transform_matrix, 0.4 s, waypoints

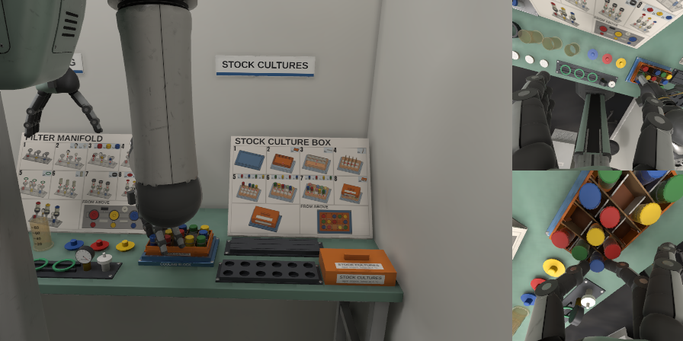R 399 -184 69, 0 0 -100, -84 -54 0, 19, tips 0 -20 144, 23 90 140, 0 17 146, -23 87 140. L 485 14 334, 0 0 -100, 0 -100 0, 126, tips 0 76 145, 23 -74 147, 0 -74 147, -23 -74 147. Base. Camera -487 -269 529, 93 -18 -32, -19 -98 1
right matrix: 0.542 -0.840 0.003 0.399 -0.840 -0.542 0.002 -0.184 0.000 -0.004 -1.000 0.069; gripper: 0.019; thumb: 0.000 -0.020 0.144; index: 0.023 0.090 0.140; middle: 0.000 0.017 0.146; ring: -0.023 0.087 0.140
left matrix: 1.000 0.000 -0.002 0.485 0.000 -1.000 0.001 0.014 -0.002 -0.001 -1.000 0.334; gripper: 0.126; thumb: 0.000 0.076 0.145; index: 0.023 -0.074 0.147; middle: 0.000 -0.074 0.147; ring: -0.023 -0.074 0.147
base: 0.000 0.000 0.000

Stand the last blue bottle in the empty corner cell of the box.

right matrix: 0.550 -0.835 0.002 0.400 -0.835 -0.550 0.002 -0.184 0.000 -0.003 -1.000 0.069; gripper: 0.015; thumb: 0.000 -0.019 0.144; index: 0.023 0.091 0.138; middle: 0.000 0.016 0.146; ring: -0.023 0.089 0.139
left matrix: 1.000 0.000 -0.003 0.485 0.000 -1.000 0.001 0.014 -0.003 -0.001 -1.000 0.334
